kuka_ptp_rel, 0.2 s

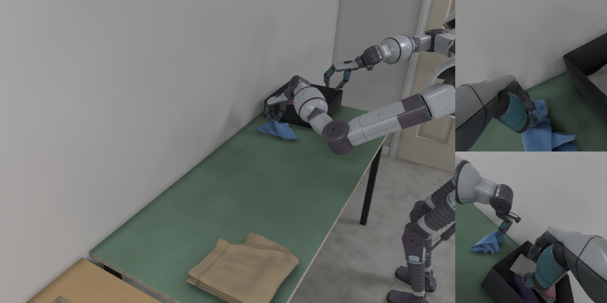R joints 92 67 -80 130 32 -54 62, 662 -187 1061, 32 9 -94, 90 28 33, 35, tips 22 30 153, 30 86 154, 5 85 155. L joints 76 22 -58 82 22 -79 59, 881 58 912, 4 0 -100, -98 -20 -4, 1, tips 22 -44 154, 30 -65 155, 6 -65 155. Torso joints 502. Base. Camera 28 1832 1905, 47 -71 -52, -84 -54 -2

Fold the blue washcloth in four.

R: PTP_REL {A1 -0.43, A2 2.15, A3 0.28, A4 0.87, A5 0.21, A6 2.31, A7 -1.02}
R: GRIP(34.6)
L: PTP_REL {A1 -0.13, A2 0.73, A3 0.13, A4 0.89, A5 0.50, A6 0.51, A7 -0.97}
L: GRIP(0.0)
